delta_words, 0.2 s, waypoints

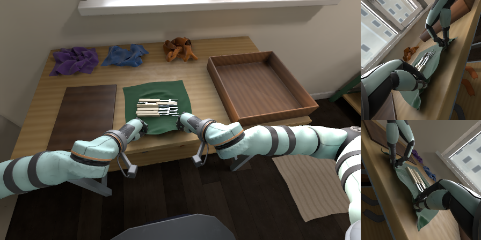R 28 468 268, -19 95 24, -59 -31 75, 0, tips 15 39 105, 19 47 106, 4 38 105. L -102 467 243, 12 95 28, -35 31 -89, 0, tips 13 -41 104, 18 -51 105, 3 -45 105. Base. Camera 487, 4 84 54, 100 -5 0

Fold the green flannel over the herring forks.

R down 1 tipnear 1t499514495i498490496m500497498 L down 1 tipaway 0t501489496i499509497m500503499 B499499500
